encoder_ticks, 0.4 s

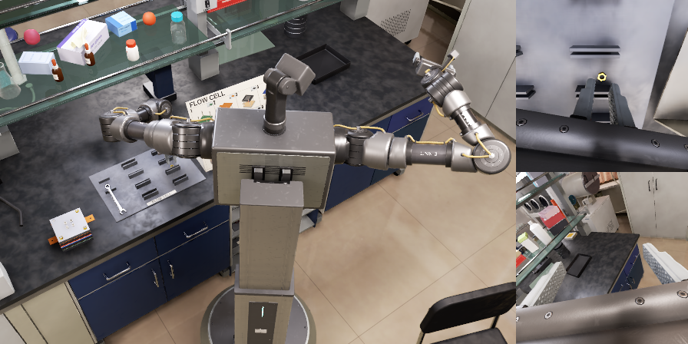R joints 61 113 -20 140 -61 -16 -28, 404 -540 644, 93 -22 -29, -28 -94 -18, 110. L joints 51 54 -76 93 -71 -22 -35, 436 409 54, 0 -1 -100, 39 -92 0, 21. Torso joints 927. Base. Camera -1045 56 1710, 65 -1 -76, 3 -100 3
2746,3334,1821,3636,1350,1864,1726,110,2630,2668,1179,3104,1236,1797,1651,21,927,0,0,2048

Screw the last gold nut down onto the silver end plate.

2744,3334,1823,3636,1349,1864,1726,110,2616,2659,1178,3078,1258,1794,1644,21,927,0,0,2048
